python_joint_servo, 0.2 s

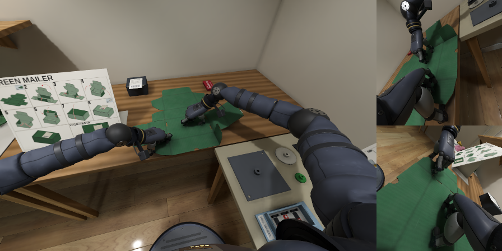R joints 72 38 -80 77 106 -59 -60, 588 -131 1, 8 1 -100, 5 100 1, 32, tips 15 15 108, 16 79 109, 6 44 75, -10 40 66, -21 39 59. L joints 67 42 -85 113 58 -47 19, 482 36 1, 6 -7 -100, -54 83 -9, 32, tips 15 -14 108, 16 -79 108, 6 -44 74, -10 -40 66, -22 -39 60. Torso joints 584. Base. Head -11 47. Camera 123 -14 516, 67 -13 -73, -19 -98 0
right.servo_j([1.251, 0.663, -1.395, 1.339, 1.844, -1.038, -1.050])
right.gripper.move(0.032)
right.move_thumb(0.015, 0.015, 0.108)
right.move_index(0.016, 0.079, 0.109)
right.move_middle(0.006, 0.044, 0.075)
right.move_ring(-0.010, 0.040, 0.066)
right.move_little(-0.021, 0.039, 0.059)
left.servo_j([1.169, 0.732, -1.477, 1.968, 1.007, -0.814, 0.329])
left.gripper.move(0.032)
left.move_thumb(0.015, -0.014, 0.108)
left.move_index(0.016, -0.079, 0.108)
left.move_middle(0.006, -0.044, 0.074)
left.move_ring(-0.010, -0.040, 0.066)
left.move_little(-0.022, -0.039, 0.060)
torso.move(0.584)
base.move(0.000, 0.000, 0.000)
head.move(-0.192, 0.826)

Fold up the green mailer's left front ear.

right.servo_j([1.233, 0.646, -1.406, 1.311, 1.840, -1.033, -1.063])
right.gripper.move(0.037)
right.move_thumb(0.018, 0.013, 0.111)
right.move_index(0.014, 0.087, 0.112)
right.move_little(-0.021, 0.040, 0.060)
left.servo_j([1.185, 0.687, -1.467, 1.949, 1.011, -0.845, 0.349])
left.move_thumb(0.016, -0.015, 0.108)
left.move_index(0.016, -0.079, 0.109)
left.move_ring(-0.010, -0.040, 0.067)
left.move_little(-0.021, -0.039, 0.060)
torso.move(0.583)
